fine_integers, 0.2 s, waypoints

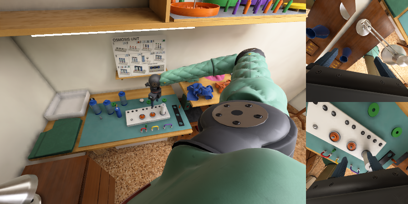R 559 -488 176, -1 0 -100, 26 -97 -1, 60. L 470 494 514, 0 0 -100, 0 -100 0, 110. Base. Head -43 46. Camera 115 -55 836, 50 -47 -72, -68 -73 0
55921,-48750,17608,-31103,-4126,148,5962,47026,49444,51388,31394,50,-45,11000,0,0,0,-7465,8078

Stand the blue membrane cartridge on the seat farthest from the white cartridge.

59575,-44549,17476,-31072,-4821,99,5962,47156,49465,51332,31382,51,-49,11000,4,-3,-7,-7445,8072
